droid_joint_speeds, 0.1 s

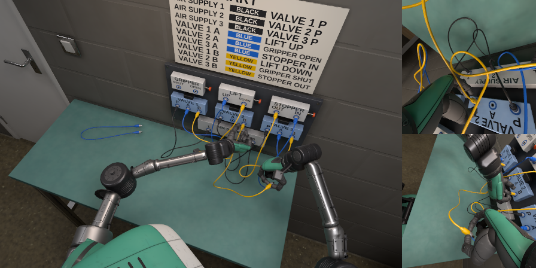R joints 105 47 -68 83 103 -99 -18, 528 -207 221, -25 -21 -95, 45 84 -30, 1, tips 19 35 106, 20 57 107, 7 45 63, -10 43 56, -22 41 51. L joints 98 16 -76 81 42 -56 -89, 721 -48 230, 100 0 0, 0 58 81, 28, tips 15 -26 125, 23 -69 125, 7 -69 125, -10 -40 66, -21 -39 59. Torso joints 182. Base. Camera 45 -133 1104, 56 21 -80, 34 -94 -1

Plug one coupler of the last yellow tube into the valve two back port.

[0.00, 0.01, 0.00, 0.01, 0.00, 0.00, 0.00, 1.00, 0.000, 0.000, 0.000, 0.000, 0.000, 0.000, 0.000, 0.000, 0.000, 0.000, 0.000, 0.000, 0.000, 0.000, 0.000, 0.01, 0.01, 0.00, 0.04, -0.01, -0.03, 0.02, 0.70, 0.000, 0.000, 0.000, 0.000, 0.000, 0.000, 0.000, 0.000, 0.000, 0.000, 0.000, 0.000, 0.000, 0.000, 0.000, 0.000, 0.000, 0.000, 0.00]
